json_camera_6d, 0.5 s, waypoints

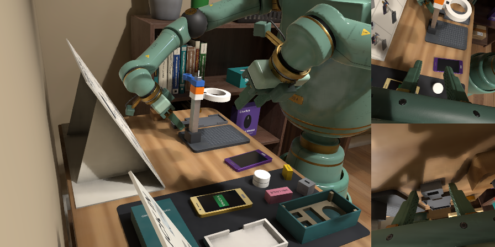R -29 -6 999, 54 61 57, -40 -41 82, 55. L 136 -46 656, -32 44 84, 90 -12 41, 40. Base. Camera 432, 5 -91 -42
{"right": {"position": [-0.029, -0.006, 0.999], "rotation": [-0.736, 0.676, -0.027, -0.404, -0.407, 0.819], "gripper": 0.055}, "left": {"position": [0.136, -0.046, 0.656], "rotation": [-0.277, -0.893, 0.355, 0.905, -0.118, 0.410], "gripper": 0.040}, "base": [0.000, 0.000, 0.000]}

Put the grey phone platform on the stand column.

{"right": {"position": [-0.029, -0.009, 0.997], "rotation": [-0.737, 0.676, -0.027, -0.404, -0.407, 0.819], "gripper": 0.022}, "left": {"position": [0.136, -0.046, 0.656], "rotation": [-0.277, -0.893, 0.356, 0.905, -0.118, 0.410], "gripper": 0.040}, "base": [0.000, 0.000, 0.000]}
